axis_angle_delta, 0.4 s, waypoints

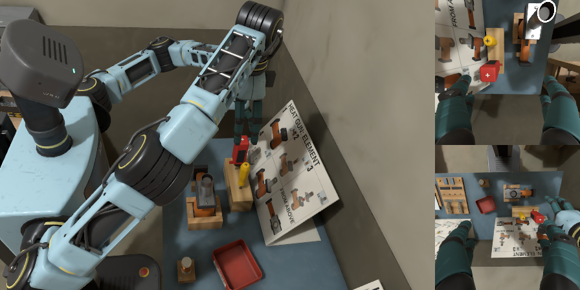R 447 49 477, 0 0 -100, 0 100 0, 112, tips 19 -66 131, 19 66 131, -19 66 131, -19 -66 131. L 468 217 296, 0 0 -100, -100 -1 0, 112, tips 19 66 131, 19 -66 131, -19 -66 131, -19 66 131. Base. Camera 291 -455 946, 14 66 -73, 99 -12 9

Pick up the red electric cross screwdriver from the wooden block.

right position: 0.0 0.0 0.0; rotation: 0.46 -0.74 0.48 0.1; ring: 0.0 0.0 0.0
left position: 1.6 0.0 -0.5; gripper: 9.5; thumb: 0.0 -1.2 0.0; index: 0.0 1.2 0.0; middle: 0.0 1.2 0.0; ring: 0.0 -1.2 0.0
base: 0.0 0.0 0.0
